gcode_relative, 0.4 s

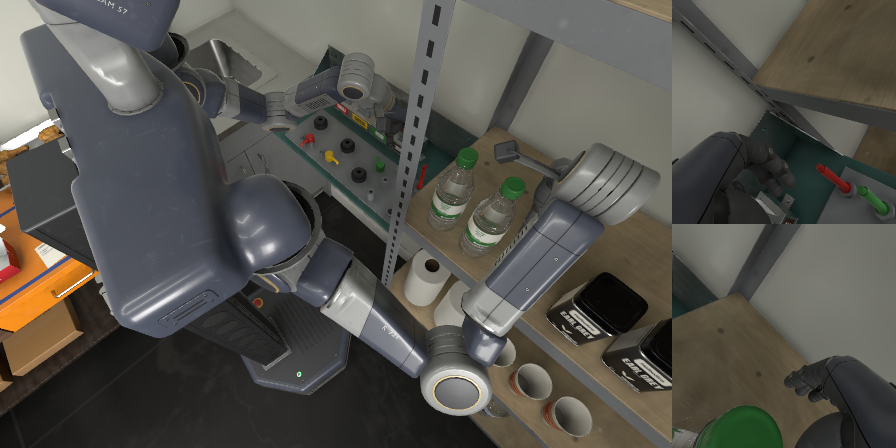R 493 -357 1230, 0 0 -100, 94 34 0, 96, tips 15 -12 123, 21 106 124, 4 106 125, -13 107 122, -28 104 102. L 492 -24 1101, 1 1 -100, -93 38 0, 39, tips 15 -20 125, 24 -74 126, 7 -74 125, -10 -40 66, -21 -39 59. Base. Camera 59 -432 1744, 23 43 -87, 82 -57 -7

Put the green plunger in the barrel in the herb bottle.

T1 G91 G1 X0.0 Y-0.3 Z-0.1
T2 G91 G1 X-12.1 Y-48.1 Z-35.6 A0.0 B0.5 C0.1 S38.8
